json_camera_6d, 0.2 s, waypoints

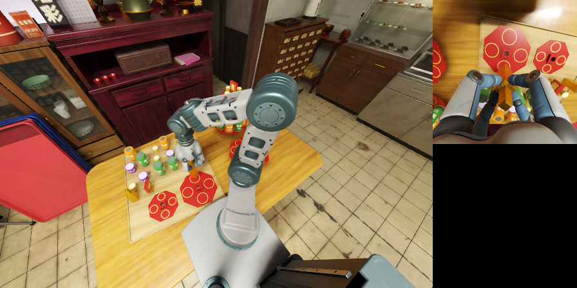R -117 89 688, -1 63 78, -98 -14 10, 25, tips 0 -21 156, 22 0 157, 0 23 157, -22 0 157. Base. Camera 1545, 0 -63 -78
{"arm": {"position": [-0.117, 0.089, 0.688], "rotation": [-0.178, 0.765, -0.619, -0.984, -0.144, 0.105], "gripper": 0.025, "thumb": [0.000, -0.021, 0.156], "index": [0.022, 0.000, 0.157], "middle": [0.000, 0.023, 0.157], "ring": [-0.022, 0.000, 0.157]}, "base": [0.000, 0.000, 0.000]}

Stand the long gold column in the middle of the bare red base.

{"arm": {"position": [-0.070, 0.062, 0.707], "rotation": [-0.305, 0.740, -0.599, -0.952, -0.243, 0.185], "gripper": 0.011, "thumb": [0.000, 0.001, 0.143], "index": [-0.011, 0.000, 0.134], "middle": [0.000, -0.013, 0.134], "ring": [0.012, 0.000, 0.135]}, "base": [0.000, 0.000, 0.000]}
